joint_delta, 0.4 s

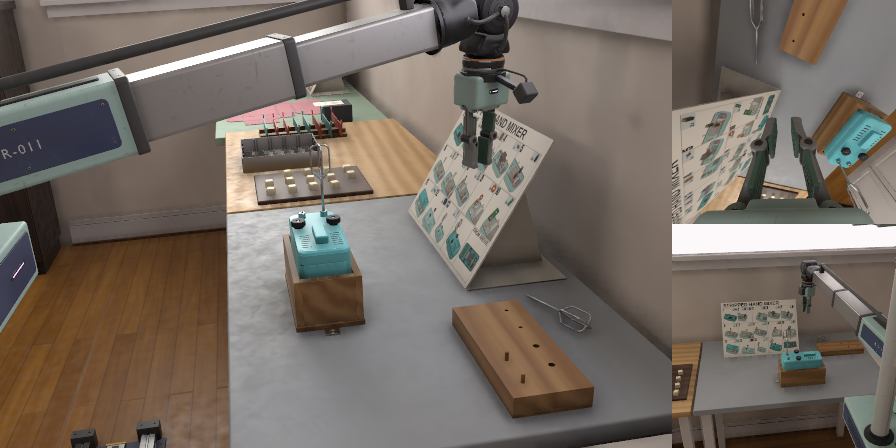R joints -15 99 194 194 3 -100 80, 856 220 260, -2 4 -100, -91 -42 0, 18. Torso joints 686. Base. Camera 493 -791 562, 12 93 -36, 99 -14 -5

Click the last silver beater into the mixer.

R581431533533643541495500 B500500500
